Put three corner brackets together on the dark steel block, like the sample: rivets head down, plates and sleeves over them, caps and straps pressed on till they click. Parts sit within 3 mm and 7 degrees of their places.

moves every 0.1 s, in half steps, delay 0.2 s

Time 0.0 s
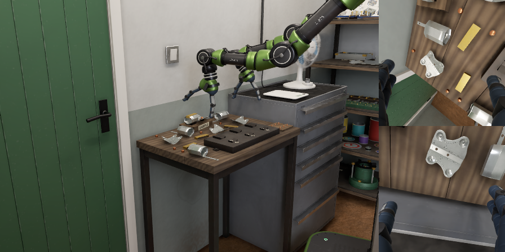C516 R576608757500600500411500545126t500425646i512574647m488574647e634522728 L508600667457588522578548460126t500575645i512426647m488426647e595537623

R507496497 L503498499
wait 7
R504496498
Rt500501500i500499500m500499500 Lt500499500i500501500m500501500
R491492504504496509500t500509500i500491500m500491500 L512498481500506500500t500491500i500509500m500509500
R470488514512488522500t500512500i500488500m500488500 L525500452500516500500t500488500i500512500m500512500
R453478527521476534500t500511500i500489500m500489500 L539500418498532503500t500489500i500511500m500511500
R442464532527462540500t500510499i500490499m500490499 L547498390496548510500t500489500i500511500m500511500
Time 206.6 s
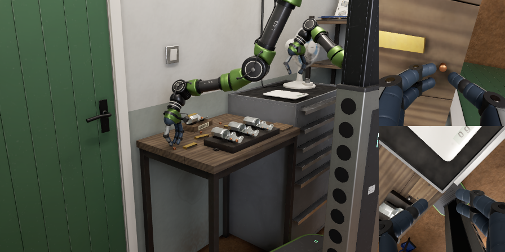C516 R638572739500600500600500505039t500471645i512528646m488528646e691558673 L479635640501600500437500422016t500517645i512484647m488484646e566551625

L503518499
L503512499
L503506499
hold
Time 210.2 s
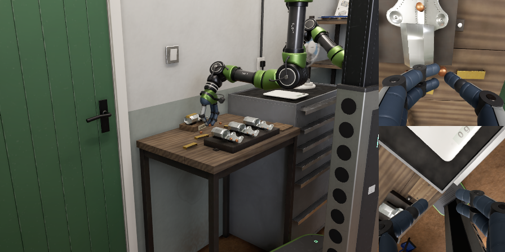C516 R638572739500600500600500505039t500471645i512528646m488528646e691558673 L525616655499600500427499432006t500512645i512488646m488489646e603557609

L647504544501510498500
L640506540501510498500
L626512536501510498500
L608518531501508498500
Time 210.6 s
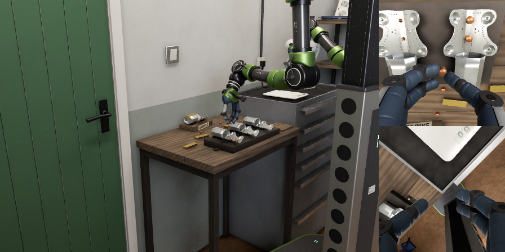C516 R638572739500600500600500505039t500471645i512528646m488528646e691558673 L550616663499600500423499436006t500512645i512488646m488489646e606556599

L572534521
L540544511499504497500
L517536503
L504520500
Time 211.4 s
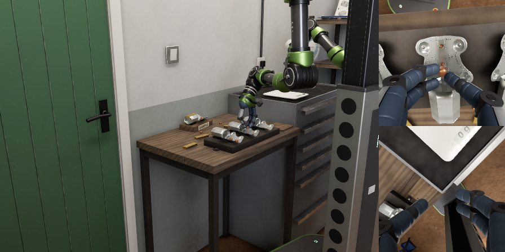C516 R638572739500600500600500505039t500471645i512528646m488528646e691558673 L564624667500600500420500440006t500512645i512488646m488489646e604556596

L501512498502498501500
L501518498
L501520498
L501520498500500500500
L501516498
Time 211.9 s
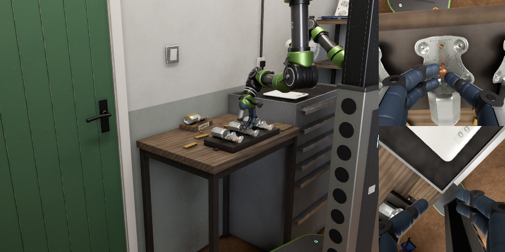C516 R638572739500600500600500505039t500471645i512528646m488528646e691558673 L564626667500600500421500439006t500512645i512488646m488489646e604556596

L501514498
L501510498
hold
hold
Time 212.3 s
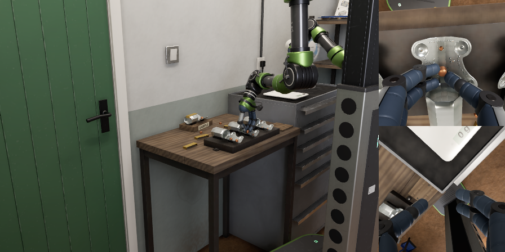C516 R638572739500600500600500505039t500471645i512528646m488528646e691558673 L564629667500600500421500439006t500512645i512488646m488489646e603556597

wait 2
Lt500499500i500501500
L501498498t500501500i500499500m500499500
Lt500502500i500498500m500497500
Lt500504500i500496500m500496500
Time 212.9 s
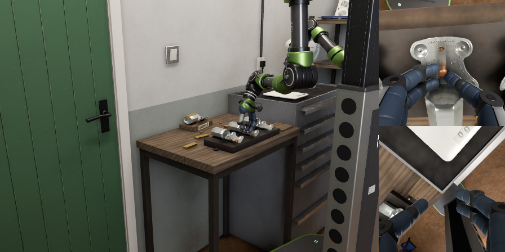C516 R638572739500600500600500505039t500471645i512528646m488528646e691558673 L564629667500600500421500439006t500512645i512488647m488489646e603556597

Lt500505500i500495500m500495500
Lt500512500i500488500m500487501
Lt500515500i500486500m500484501
Lt500516500i500486500m500483501
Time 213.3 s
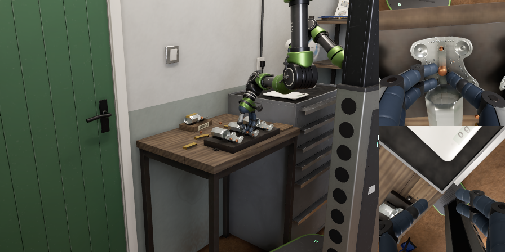C516 R638572739500600500600500505039t500471645i512528646m488528646e691558673 L564629667500600500421500439014t500516645i512484646m488486645e603556597

Lt500516501i500487500m500483501
Lt500515502i500488501m500484502
Lt500515502i500489501m500484502
Lt500515503i500490502m500484503
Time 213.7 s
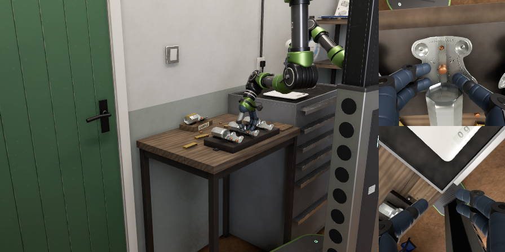C516 R638572739500600500600500505039t500471645i512528646m488528646e691558673 L564628667500600501421500439032t500525643i512475645m488477644e603556597

L500506496t500515503i500490502m500484503
L500502496t500515503
L500500496i500491502m500484503
L502496497t500513502
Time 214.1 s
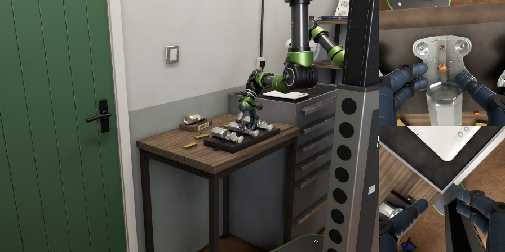C516 R638572739500600500600500505039t500471645i512528646m488528646e691558673 L564627668499600501421500439040t500529645i512471646m488473645e603556597

L502490497t500500501i500500501m500498501
L502486497t500489498i500509499m500507499
Lt500477493i500518496m500517496
L501492498t500470488i500524493m500524493
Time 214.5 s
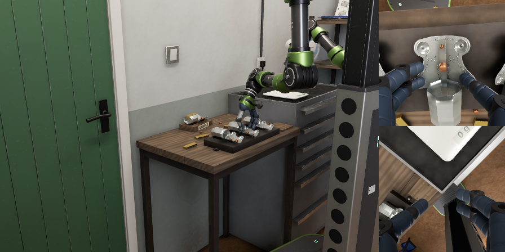C516 R638572739500600500600500505039t500471645i512528646m488528646e691558673 L565626667500600500421500439050t500534646i512466647m488467647e604556596

Lt500507502i500497501m500496501
Lt500516505m500489503
hold
hold
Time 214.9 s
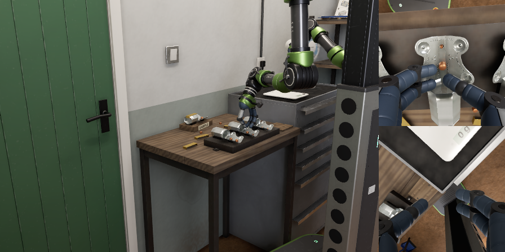C516 R638572739500600500600500505039t500471645i512528646m488528646e691558673 L565625667500600500421500439018t500516642i512481644m488481644e604556596

hold
L512498503
L524498510500502500500
L535498515
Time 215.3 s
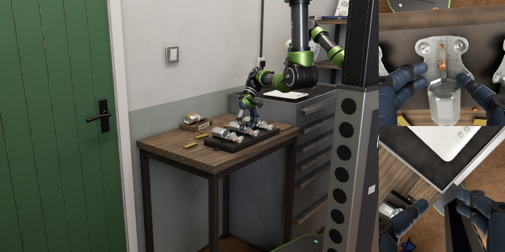C516 R638572739500600500600500505039t500471645i512528646m488528646e691558673 L565625667500600500421500439041t500530645i512472647m488472647e604556596

L535502515
L529506511500502500500
L519512507
L510516504
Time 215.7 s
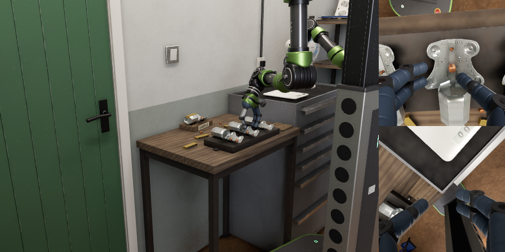C516 R638572739500600500600500505039t500471645i512528646m488528646e691558673 L570625670500600500420500440041t500530645i512472647m488471647e602556597

L504520500
L501526498
L501528498
L501532498
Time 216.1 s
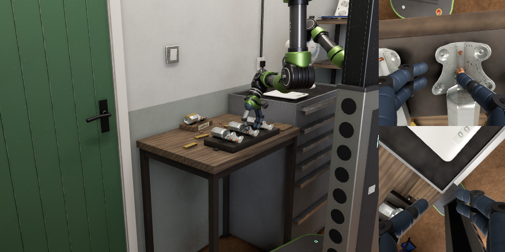C516 R638572739500600500600500505039t500471645i512528646m488528646e691558673 L571628671500600500420500441041t500530645i512472647m488471647e601556598

L501534498t500501501
L501534498501502494500
L501534498t500502503
hold
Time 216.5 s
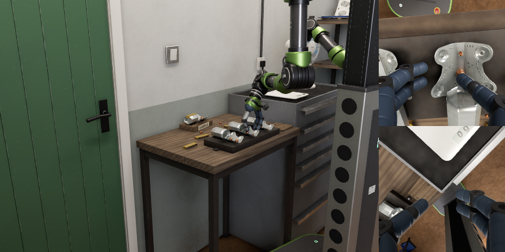C516 R639571739500600500600500505039t500471645i512528646m488528646e691557673 L571629671497600499420497440041t500529643i512472647m488471647e601556599

Lt500502504
hold
Lt500503505
L501522494
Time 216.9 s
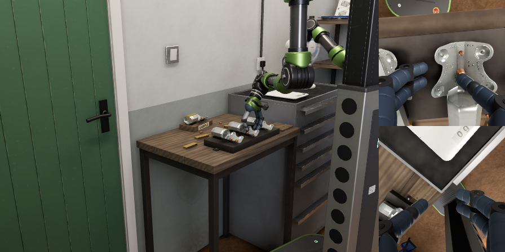C516 R639572739500600500600500505039t500471645i512528646m488528646e691558673 L571629671497600498420496441040t500529643i512472647m488471647e601557599

L501500494
L500488496t500504504
L499482494
L500478496t500503501
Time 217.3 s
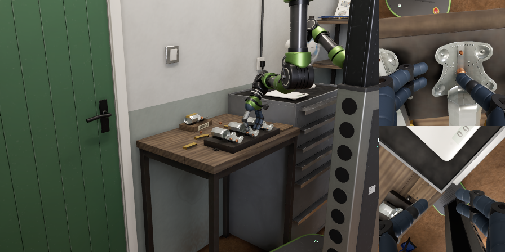C516 R639572739500600500600500505039t500471645i512528646m488528646e691558673 L572628671498600499419497441041t500530647i512472647m488471647e601557599

L502478497t500499498
L502484497t500498497
L501490498
hold
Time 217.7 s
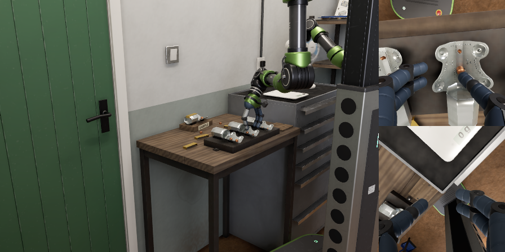C516 R638571739500600500600500505039t500471645i512528646m488528646e691558673 L571625671500600500419500441043t500532648i512472647m488471647e602556597

hold
hold
hold
L484474499t500495500i500505500m500504500
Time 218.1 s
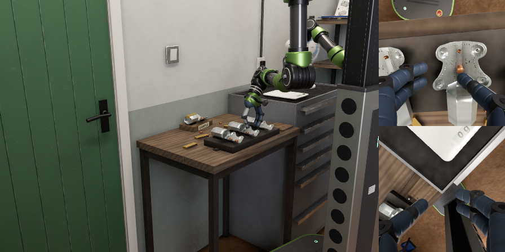C516 R638572739500600500600500505039t500471645i512528646m488528646e691558673 L571624671501600500419501441042t500531646i512472647m488471647e602556597

L462452505t500487500i500512500m500512500
L422446513t500490500i500508500m500508500
L387460519t500490497i500508498m500508498
L359478523t500497500i500504500m500503500
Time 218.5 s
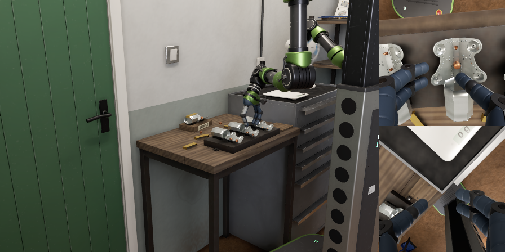C516 R638571739500600500600500505039t500471645i512528646m488528646e691558673 L567619671501600500419501441029t500523646i512478647m488477647e602557599

L346492525t500490497i500508498m500507498
L344510524t500480491i500516494m500515495
L353528522t500498500i500502500m500501500
L389554516t500507503i500495502m500497502
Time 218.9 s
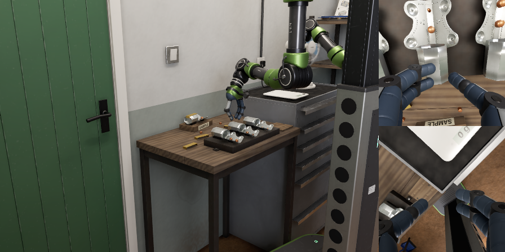C516 R638572739500600500600500505039t500471645i512528646m488528646e691558673 L544615676501600500419501441013t500514644i512485646m488484645e599558613

L431576509
L469582504
L490574501
L498548499
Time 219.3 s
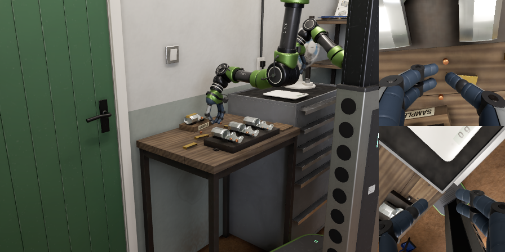C516 R638572739500600500600500505039t500471645i512528646m488528646e691558673 L526625678501600500419501441015t500516645i512484646m488484646e591557622

hold
hold
hold
hold
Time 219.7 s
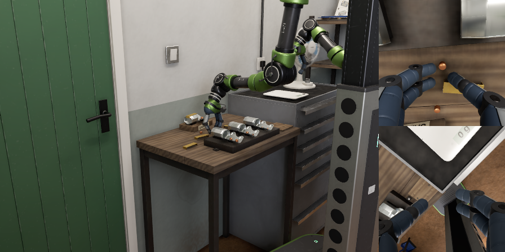C516 R638572739500600500600500505039t500471645i512528646m488528646e691558673 L525633678501600500419501441016t500517645i512483647m488484646e591557623

L503512499
L503524499501500503500
L502528501
L500526500
L500520500
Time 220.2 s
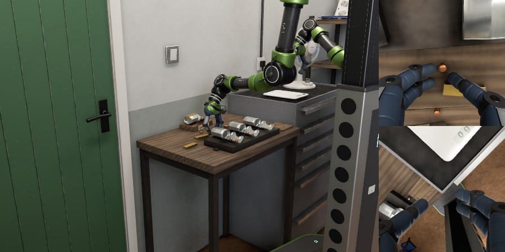C516 R638572739500600500600500505039t500471645i512528646m488528646e691558673 L525636679500600500419500441016t500517645i512483647m488484646e590557623

L501514498
hold
hold
L501504498
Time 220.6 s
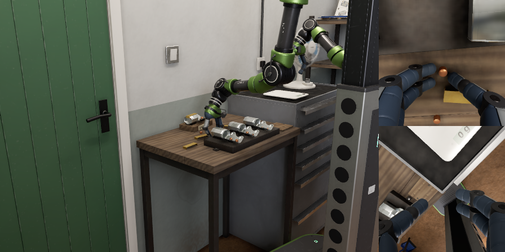C516 R638572739500600500600500505039t500471645i512528646m488528646e691558673 L525639679499600500419500441016t500517645i512483646m488484646e590556624

Lt500501500
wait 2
Lt500496500i500504500m500504500
L501502498
Lm500504500
Lt500501500i500499500m500500501
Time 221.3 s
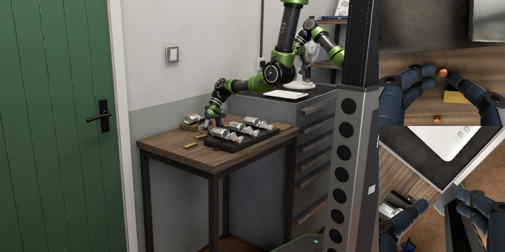C516 R638572739500600500600500505039t500471645i512528646m488528646e691558673 L525639679499600500419500441014t500516645i512485646m488485646e590556624

Lt500498499i500502499m500502499
hold
Li500502500
L502500497t500498500m500501500
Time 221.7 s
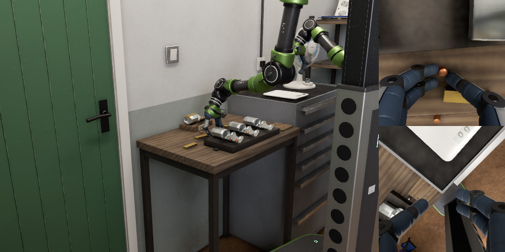C516 R638572739500600500600500505039t500471645i512528646m488528646e691558673 L525639679499600500419500441009t500514644i512487646m488488646e590557624

hold
hold
L501498498
L501494498i500501500
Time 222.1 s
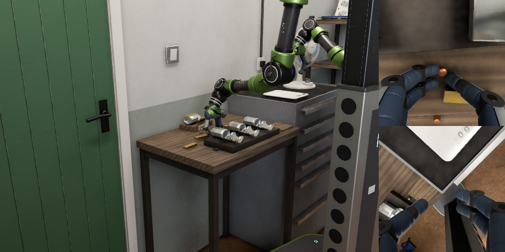C516 R638572739500600500600500505039t500471645i512528646m488528646e691558673 L525639679499600500419500441007t500513645i512488646m488489646e590557624

L501486498
L501478498
L501460498i500502499m500501500
L504444498
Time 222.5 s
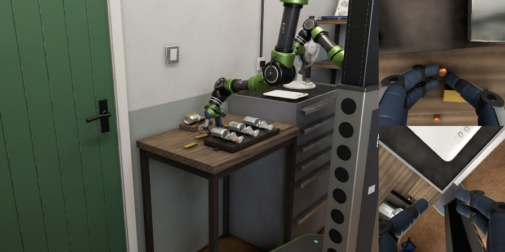C516 R638572739500600500600500505039t500471645i512528646m488528646e691558673 L525637679499600500419500441007t500512645i512488646m488489646e590557623

L510420495
L525408490t500499500
L559414478
L599436462i500501500
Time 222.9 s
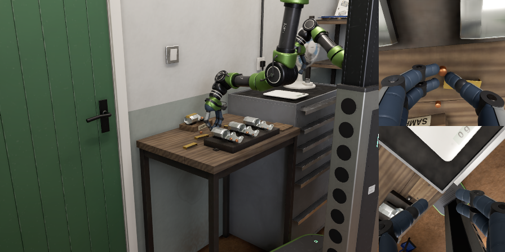C516 R638572739500600500600500505039t500471645i512528646m488528646e691558673 L526625678499600501419500441006t500513645i512488646m488490646e593557620

L627462451498502499500t500498499
L639480447
L640494445i500502499
L635502449t500499500
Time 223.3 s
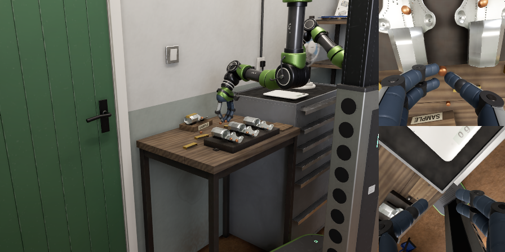C516 R638572739500600500600500505039t500471645i512528646m488528646e691558673 L545617671499600500419499441006t500512644i512488646m488490646e602557606

L620510454
L601518462501502498500
L569534472i500502500
L537546483
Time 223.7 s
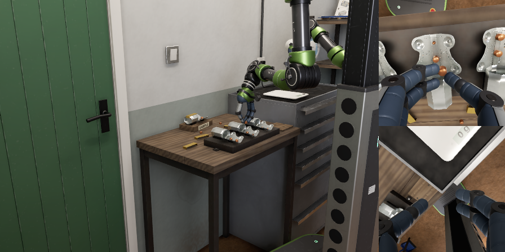C516 R638572739500600500600500505039t500471645i512528646m488528646e691558673 L566618664499600500419499442006t500512645i512488646m488490646e605555591

L514538492
hold
Lm500501500
hold
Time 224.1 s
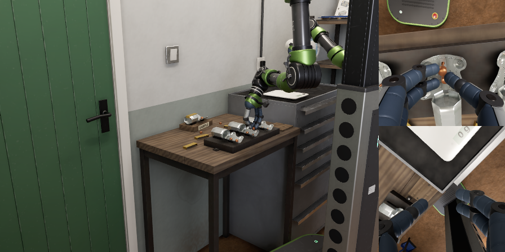C516 R638572739500600500600500505039t500471645i512528646m488528646e691558673 L571624662499600500418500442006t500512645i512488646m488490646e604555589

L501500498
hold
L499504497t500498499i500503499
L498508496
L497514498
L498518499
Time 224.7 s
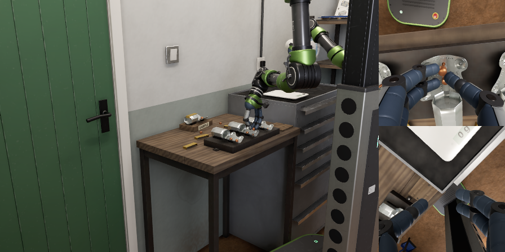C516 R638572739500600500600500505039t500471645i512528646m488528646e691558673 L570624662500600500418500442005t500512645i512488646m488491646e604555589

L500518500t500499500
L501516498
L502514497498500499500
L501510498
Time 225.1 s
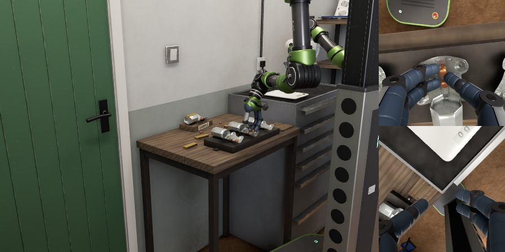C516 R638572739500600500600500505039t500471645i512528646m488528646e691558673 L570627662500600500418500442005t500512645i512488646m488491646e604555590

L501508498
hold
hold
hold
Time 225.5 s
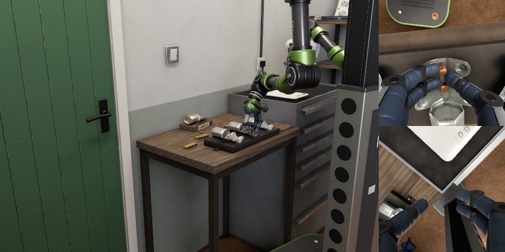C516 R638572739500600500600500505039t500471645i512528646m488528646e691558673 L570629662500600499418500442005t500512645i512488646m488491646e604555590

Li500502499
L501498498t500499500i500501500
Lt500501500i500499500m500499500
L501496498t500502500i500498500m500497500
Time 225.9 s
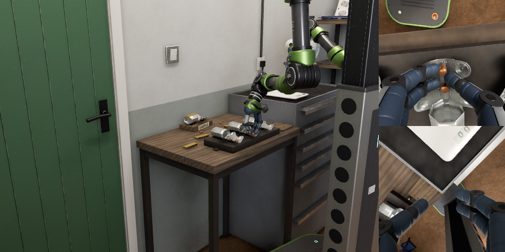C516 R638572739500600500600500505039t500471645i512528646m488528646e691558673 L570629662500600499418500442005t500512645i512488646m488491646e604555590

Lt500504500i500496500m500496500
Lt500505500i500495500m500495500
Lt500512500i500488500m500487501
L501500498t500514500i500486500m500484501
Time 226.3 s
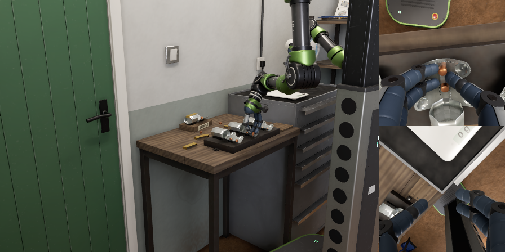C516 R638572739500600500600500505039t500471645i512528646m488528646e691558673 L570629662500600500418500442010t500515645i512486646m488488646e604555590

Lt500513501i500488500m500485501
Lt500513501i500489500m500485501
Lt500513502i500490501m500485502
Lt500513502i500490501m500485502
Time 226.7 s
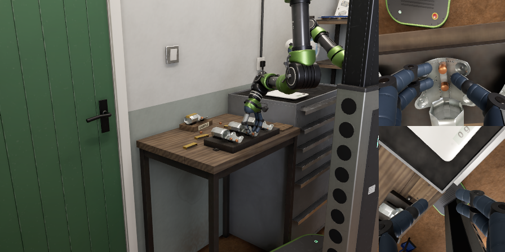C516 R638572739500600500600500505039t500471645i512528646m488528646e691558673 L570628662500600500418500442028t500523644i512476646m488479645e604555590

L499508497500500500500t500513502m500485502
Lt500513502i500492502m500485502
L502510497t500514502i500492502m500485502
L502506497t500514502i500492502m500484503
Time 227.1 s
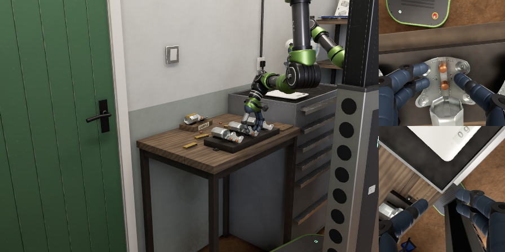C516 R638572739500600500600500505039t500471645i512528646m488528646e691558673 L570628662500600500418500442036t500526644i512472645m488475645e604555590

L502502497t500515502m500484503
L502498497t500514502i500492502m500484503
L501494498t500513502m500484503
L501490498t500506501i500497501m500491502
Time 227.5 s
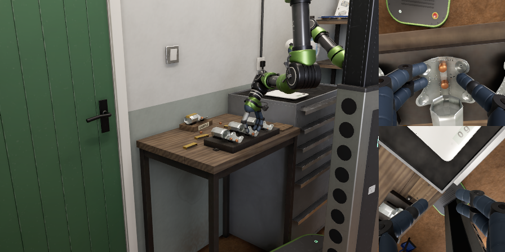C516 R638572739500600500600500505039t500471645i512528646m488528646e691558673 L570627662500600500419500442044t500531645i512469647m488472646e604555590

L501486498t500492499i500507499m500504500
Lt500479495i500517496m500515497
L501492498t500467488i500526492m500527492
Lt500503501i500498500m500499500
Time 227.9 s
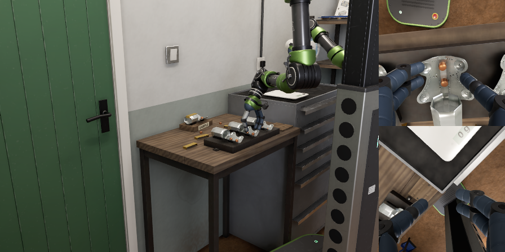C516 R638572739500600500600500505039t500471645i512528646m488528646e691558673 L570625662500600500418500442038t500527645i512473646m488472647e604555589

hold
Li500486504
hold
hold
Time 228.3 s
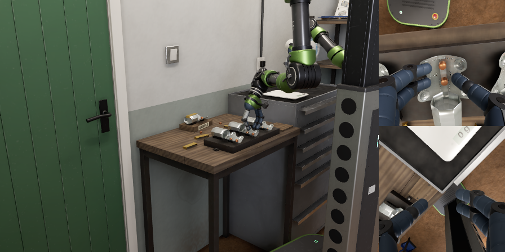C516 R638572739500600500600500505039t500471645i512528646m488528646e691558673 L570625662500600500418500442037t500528645i512473646m488473646e604555589

L508498503
L521498508
L532498513
L537502513
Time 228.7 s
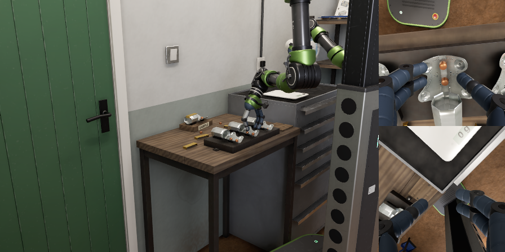C516 R638572739500600500600500505039t500471645i512528646m488528646e691558673 L571624662500600500418500442042t500530646i512471647m488471647e604555590

L533506511
L524510508
L512514503
L506518499
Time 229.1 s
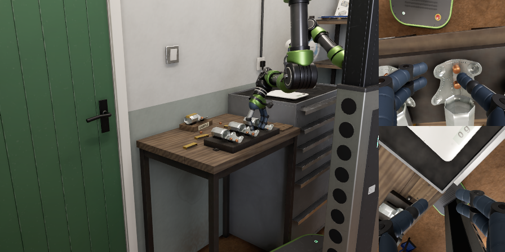C516 R638572739500600500600500505039t500471645i512528646m488528646e691558673 L577625665500600500418500442042t500530646i512471647m488471647e601555591

L503524499
L503526499
L503528499
L501532498
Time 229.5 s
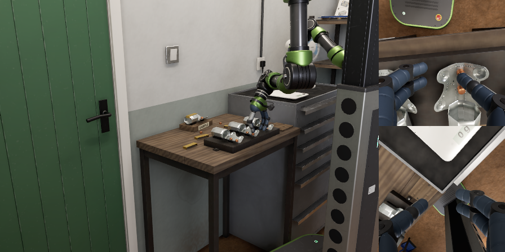C516 R638571739500600500600500505039t500471645i512528646m488528646e691558673 L577628665499600499419499442042t500531645i512471647m488471647e601555592

L501532498
L501532498
hold
Lt500500503
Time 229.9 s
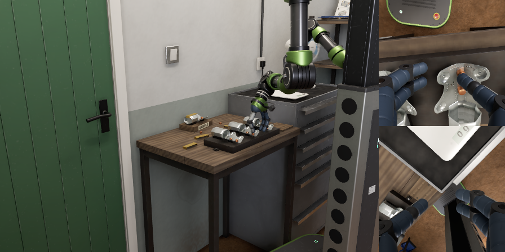C516 R639572739500600500600500505039t500471645i512528646m488528646e691557673 L577629665497600498419496442042t500530644i512471647m488471647e600555593

hold
hold
L499510497t500500504
L499490497
L499482497t500499503
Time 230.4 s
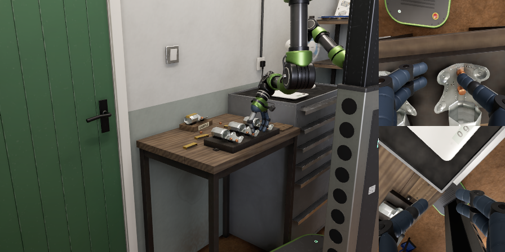C516 R639572739500600500600500505039t500471645i512528646m488528646e691558673 L577629665496600498419496442042t500530644i512471647m488471647e600556593

L499478497
L499476497t500499500
L502480497t500500498
hold
